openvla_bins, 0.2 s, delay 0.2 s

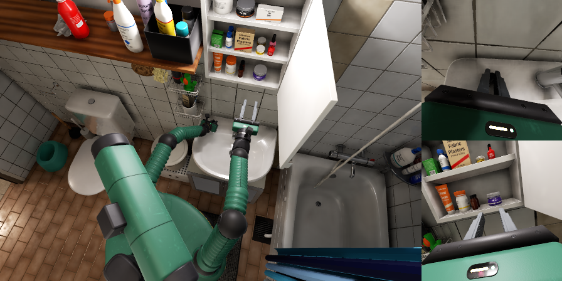R 183 -168 1098, 24 -90 36, 97 21 -13, 38. L 28 -132 1709, 33 -28 90, 90 39 -21, 12. Base. Camera 2321, -2 -42 -91

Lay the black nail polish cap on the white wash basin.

128 128 128 128 128 128 89 128 128 128 128 128 128 63 128 128 128
